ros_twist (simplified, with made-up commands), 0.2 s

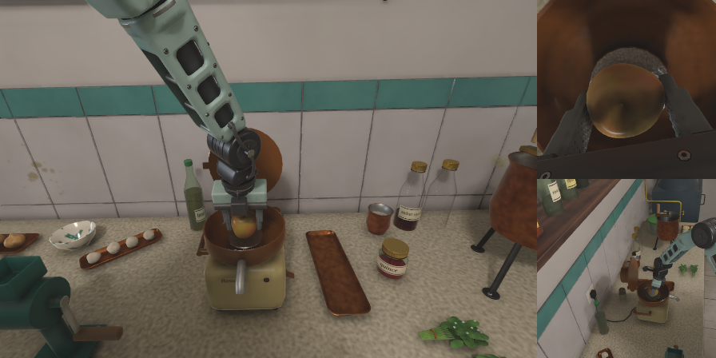R 553 -554 202, 25 -9 -96, -33 -94 0, 60. Camera 75 -449 541, 86 -30 -42, -34 -94 -2

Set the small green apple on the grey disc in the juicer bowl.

twist: {linear: {x: 0.004, y: -0.001, z: -0.027}, angular: {x: 0.00, y: 0.00, z: 0.00}}
gripper: {position: 0.056}
